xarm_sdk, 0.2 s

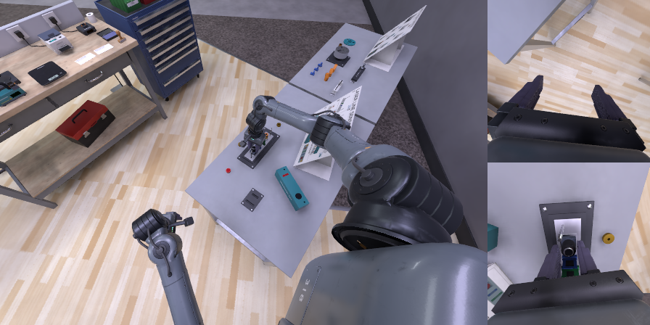R 424 -540 67, 0 0 -100, 100 2 0, 33. L 464 -9 147, -1 -5 -100, -56 83 -3, 94. Base. Camera 193 -55 897, 24 -40 -88, -86 -52 0
right.set_servo_cartesian([423.9, -539.9, 66.9, -179.8, 0.0, 91.3])
right.set_gripper_position(302)
left.set_servo_cartesian([464.0, -8.8, 146.9, -178.1, -1.9, -146.1])
left.set_gripper_position(850)
base.move(0.0, 0.0, 0.0)

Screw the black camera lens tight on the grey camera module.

right.set_servo_cartesian([423.8, -539.9, 75.9, -180.2, -0.1, 108.3])
base.move(0.0, 0.2, 0.0)
